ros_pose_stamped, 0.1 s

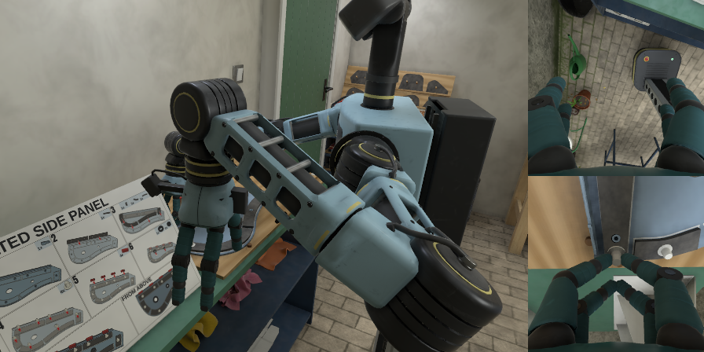R 564 -46 900, 7 25 -97, -96 27 0, 7, tips 19 -11 131, 19 12 131, -19 6 130, -19 -5 130. L 272 411 1123, 0 0 -100, 0 -100 0, 112, tips 19 66 131, 19 -66 131, -19 -66 131, -19 66 131. Base. Camera 118 825 1444, 19 -90 -38, -97 -22 5
right_pose: {position: {x: 0.5641, y: -0.0457, z: 0.8999}, orientation: {x: -0.599, y: 0.790, z: 0.081, w: 0.104}}
right_gripper: {position: 0.0067}
right_thumb: {thumb_x: 0.0185, thumb_y: -0.0106, thumb_z: 0.1306}
right_index: {index_x: 0.0186, index_y: 0.0123, index_z: 0.1310}
right_middle: {middle_x: -0.0186, middle_y: 0.0056, middle_z: 0.1299}
right_ring: {ring_x: -0.0186, ring_y: -0.0051, ring_z: 0.1297}
left_pose: {position: {x: 0.2722, y: 0.4106, z: 1.1231}, orientation: {x: 1.000, y: 0.000, z: -0.001, w: 0.000}}
left_gripper: {position: 0.1117}
left_thumb: {thumb_x: 0.0186, thumb_y: 0.0661, thumb_z: 0.1310}
left_index: {index_x: 0.0186, index_y: -0.0661, index_z: 0.1311}
left_middle: {middle_x: -0.0186, middle_y: -0.0661, middle_z: 0.1311}
left_ring: {ring_x: -0.0186, ring_y: 0.0661, ring_z: 0.1310}
base: {forward: 0.0000, left: 0.0000, turn_left: 0.000}

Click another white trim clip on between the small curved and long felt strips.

right_pose: {position: {x: 0.5633, y: -0.0472, z: 0.9003}, orientation: {x: -0.599, y: 0.790, z: 0.081, w: 0.104}}
right_gripper: {position: 0.0000}
right_thumb: {thumb_x: 0.0185, thumb_y: 0.0017, thumb_z: 0.1252}
right_index: {index_x: 0.0186, index_y: -0.0075, index_z: 0.1214}
right_middle: {middle_x: -0.0186, middle_y: -0.0108, middle_z: 0.1215}
right_ring: {ring_x: -0.0186, ring_y: 0.0106, ring_z: 0.1204}
left_pose: {position: {x: 0.2722, y: 0.4105, z: 1.1231}, orientation: {x: 1.000, y: 0.000, z: -0.001, w: -0.001}}
base: {forward: 0.0000, left: 0.0001, turn_left: 0.000}
